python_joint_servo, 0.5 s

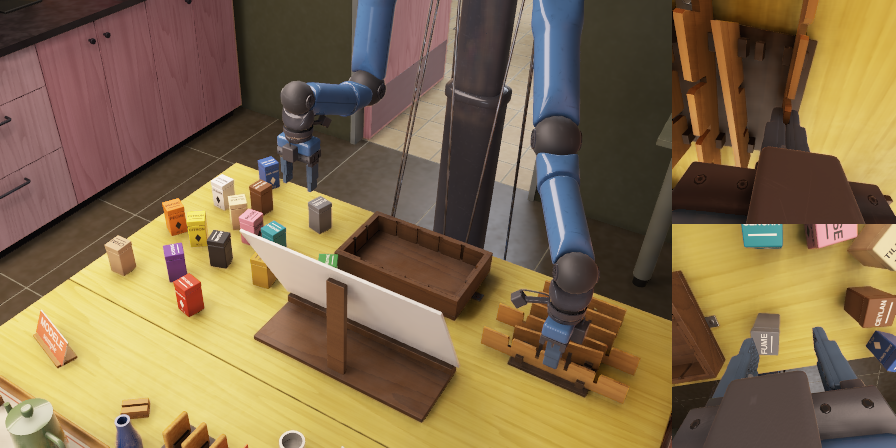R joints 1 2 112 0 -114 -1, 435 -220 149, 1 0 -100, 0 -100 0, 62. L joints 28 36 42 0 -79 62, 563 476 46, 0 0 -100, 100 0 0, 5. Torso joints 824. Base. Camera 1581 624 1074, -67 -43 -60, -54 84 0
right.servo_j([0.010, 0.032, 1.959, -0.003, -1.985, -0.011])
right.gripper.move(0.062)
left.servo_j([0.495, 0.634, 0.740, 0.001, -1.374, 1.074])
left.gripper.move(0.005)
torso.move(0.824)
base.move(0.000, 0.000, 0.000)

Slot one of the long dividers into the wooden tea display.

right.servo_j([0.012, 0.032, 1.959, -0.003, -1.984, -0.012])
left.servo_j([0.442, 0.491, 1.157, 0.000, -1.648, 1.128])
left.gripper.move(0.000)
